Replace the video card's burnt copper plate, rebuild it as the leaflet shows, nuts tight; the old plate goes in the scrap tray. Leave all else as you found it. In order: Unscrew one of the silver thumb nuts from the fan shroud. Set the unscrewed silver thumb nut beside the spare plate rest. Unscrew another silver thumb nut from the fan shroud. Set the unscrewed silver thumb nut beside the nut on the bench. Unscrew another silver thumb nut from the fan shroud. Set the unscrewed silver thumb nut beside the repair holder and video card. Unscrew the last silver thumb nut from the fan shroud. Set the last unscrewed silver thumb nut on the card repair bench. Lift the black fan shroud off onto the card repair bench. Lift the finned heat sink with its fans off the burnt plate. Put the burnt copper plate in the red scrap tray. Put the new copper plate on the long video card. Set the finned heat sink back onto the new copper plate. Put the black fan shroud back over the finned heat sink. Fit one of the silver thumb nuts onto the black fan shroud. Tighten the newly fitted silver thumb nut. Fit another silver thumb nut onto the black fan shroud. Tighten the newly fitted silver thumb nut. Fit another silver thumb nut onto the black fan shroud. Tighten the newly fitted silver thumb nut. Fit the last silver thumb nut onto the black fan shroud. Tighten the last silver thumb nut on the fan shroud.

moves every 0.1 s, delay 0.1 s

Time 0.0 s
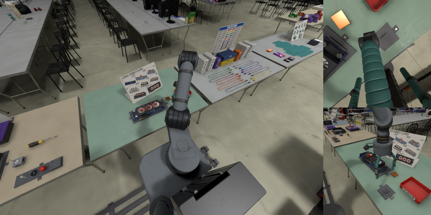C553 R547691414500600500589500546128e538573376

hold
B500496500
B500485500
B500471500
B500457500
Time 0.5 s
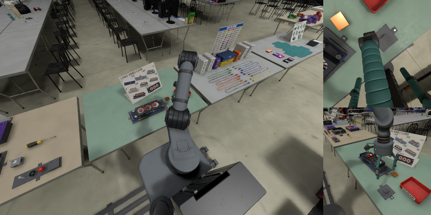C553 R548690415501600501589499546128e538573376

B500447500
B500441500
B500440500
B500443500
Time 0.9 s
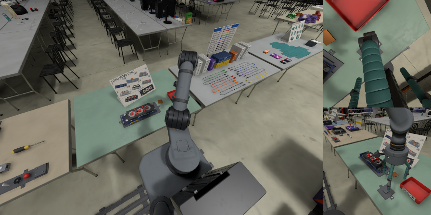C553 R547691414500600501589499546128e535573374

B500451500
B500461500
B500474500
B500487500
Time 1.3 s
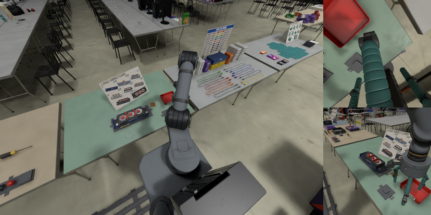C553 R547691414500600500589500546128e536573375

hold
hold
hold
hold
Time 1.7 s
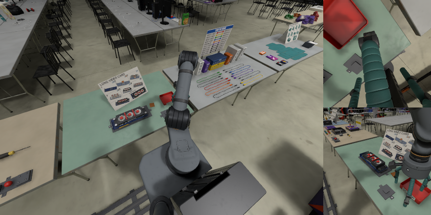C553 R547691414500600501589500546128e539573376

hold
R500500500 B500500500
R499499500
Re499502498
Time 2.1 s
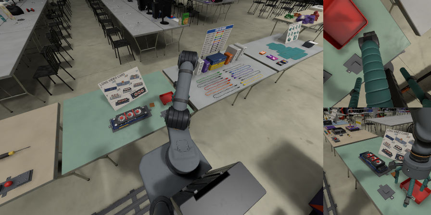C553 R547691414500600500589500546128e538573376

Re499503496
Re499504495
Re499505494
Re499507493
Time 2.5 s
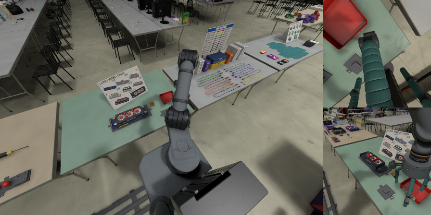C553 R547687414500600501589499546128e538570374

Re499508492
R500499500e499509492
Re498510492
Re498511492
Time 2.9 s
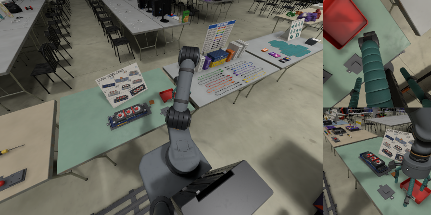C553 R547678414500600501589499546128e537565371

Re499511492
Re499511493
Re499512493
R500501501e499511494
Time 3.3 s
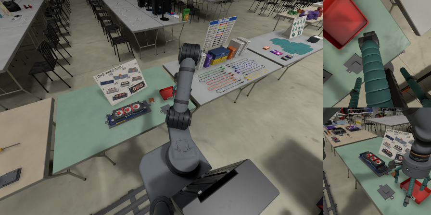C553 R547669414500600501589499546128e537561367

Re499510495
Re500509496
Re500508496
hold
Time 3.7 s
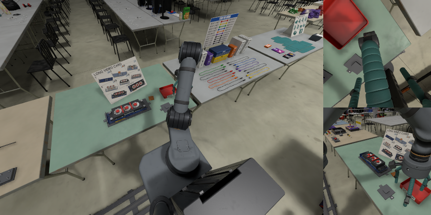C553 R547663414500600501589499546128e536558365

R500501500
hold
hold
hold
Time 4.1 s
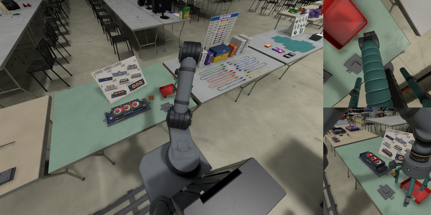C553 R547662414500600501589499546128e536558365

R492500498500505500460
R483500496500512500460
R473500494500521500460
R465500492500530500460
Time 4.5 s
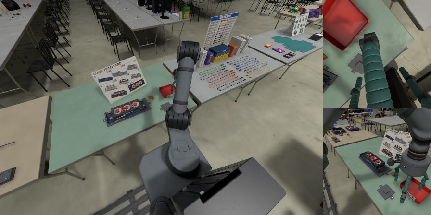C553 R542662413500600501594500535121e534558364

R460500491500538499460
R457500490499544499460
R458500491499547500460
R460500491500548500460
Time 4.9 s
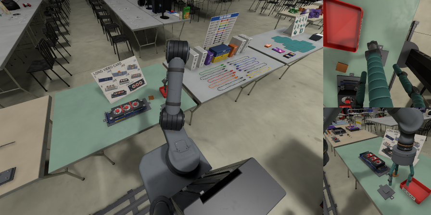C553 R525662410501600500597499476086e522556361

R462500491500548500460
R462500491500547500460
R463500492500547500465
R463500492500548500500
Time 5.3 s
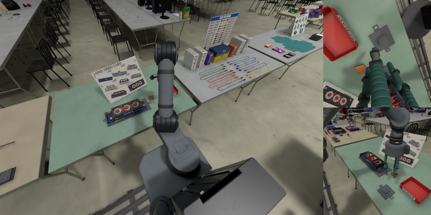C553 R508662406500600500558500418050e510555358

R464500492499548500500
R463500492500547500500
R462500492500547499500
R461501491500548499500
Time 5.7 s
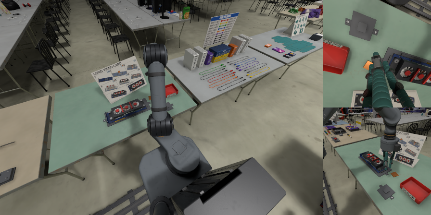C553 R492662402500600500490500401028e499556354

R459504491500548500500
R458507491500546500500
R463513492500540500500
R470518493500533500500
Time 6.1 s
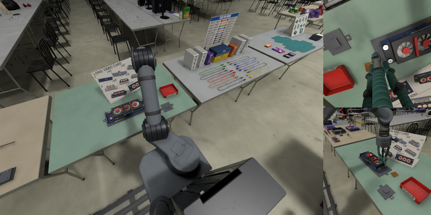C553 R474664399500600499429500430028e488559351

R482518496501524500500
R492515498501515500500
R498509499500507500500
R500503500
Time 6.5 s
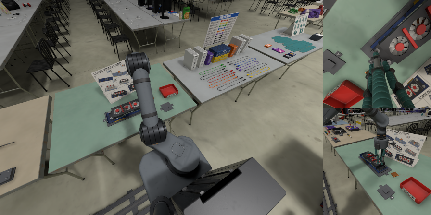C553 R468671397500600500410500456028e481563351

hold
hold
R498506498500500500483
R497514497
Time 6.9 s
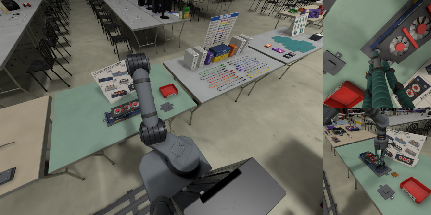C553 R468672397500600500410500456028e481564351

R498521497
R499524498
R500523499
R500519500
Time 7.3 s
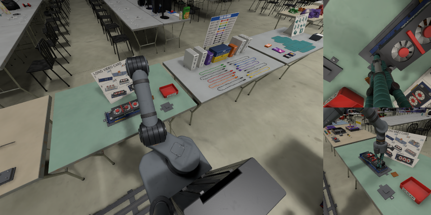C553 R467681396500600499410500456011e479568353

R500513500
R500509500
R500510500
R500513500500496500500
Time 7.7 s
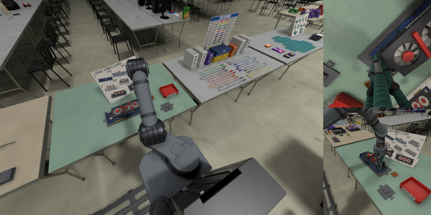C553 R467686396500600500410500456011e478571356

R500514500500475500500
R500514500500452500500
R500514500499442500500
R501514500499440500500
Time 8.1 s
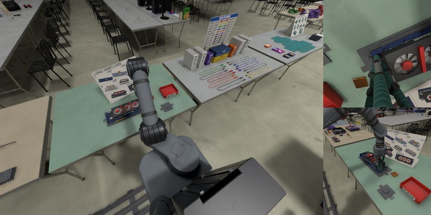C553 R466686397499600501440500420011e478571357

R501513500499439500500
R501513500500439500500
R501511501500439500500
R502510501499439499500
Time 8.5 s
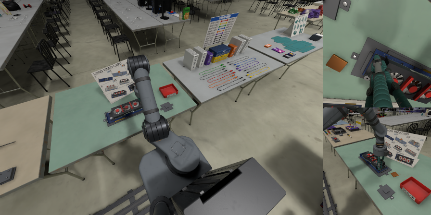C553 R466686397499600501524501403011e479569359

R502508501499439499500
R502507501500439500500
R502507502500439501500
R502507502499439500500
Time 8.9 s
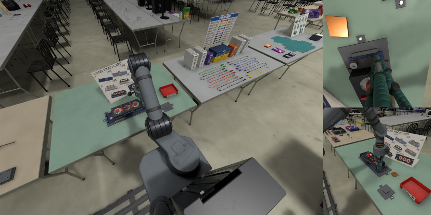C553 R466686396500600501591501459011e480568360

R502507502500440500500
R501507502500440500500
R501507503500439500500
R501507503500439500500
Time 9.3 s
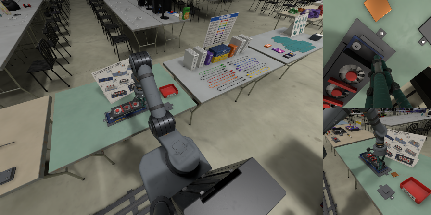C553 R466686396500600500589500545011e482567362

R501507503500439500500
R501507503500439500500
R500507503500440500500
R500507503500440500500
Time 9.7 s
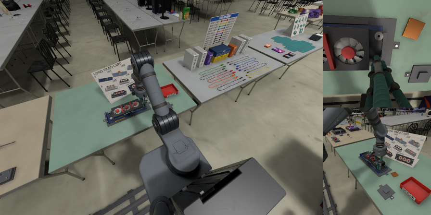C553 R466686396500600500520500598011e483567363

R500507502500439500500
R500507502500439500500
R500507502500439500500
R500507502500440500500
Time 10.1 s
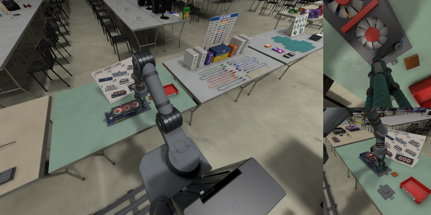C553 R466686396500600500436500577011e485567364

R500507502500439500500
R500506501500443500500
R500502501500464500500
R500497501500490500500
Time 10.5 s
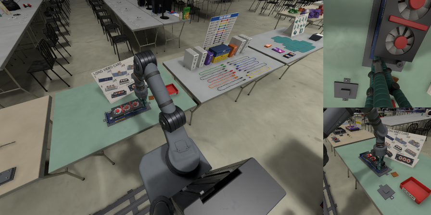C553 R466685396500600500400500504011e487568364

R500496501500521500500
R500497500500545500500
R500500499500554500500
R500501500500556499500
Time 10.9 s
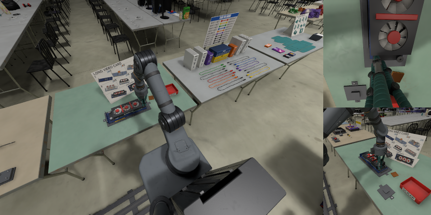C553 R467684396500600500409500543011e487567363

R500500500500557499500
R500500500500557499500
R500500500500556500500
R500500500500556500500
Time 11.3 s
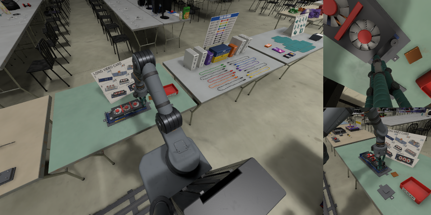C553 R467684396500600500472500596011e486566363

R500500500500556499500
R500500500500556499500
R500500500500556500500e494502495
R500500500500556500500
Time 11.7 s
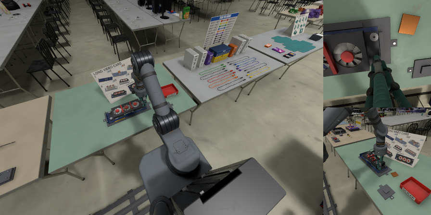C553 R467684396500600500553500585011e484566362

R499500499500556499500
R500500500501556499500
R500501500500556499500
R500501500500556499500
